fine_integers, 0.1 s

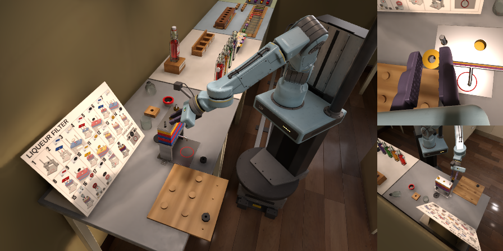R 727 28 1088, 65 -47 -60, -58 -81 0, 21. Base. Camera 1024 636 1689, -37 -62 -69, -87 50 1
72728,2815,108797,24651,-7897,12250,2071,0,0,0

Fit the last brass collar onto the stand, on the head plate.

72197,1884,109396,24438,-8197,12162,1596,20,13,-2
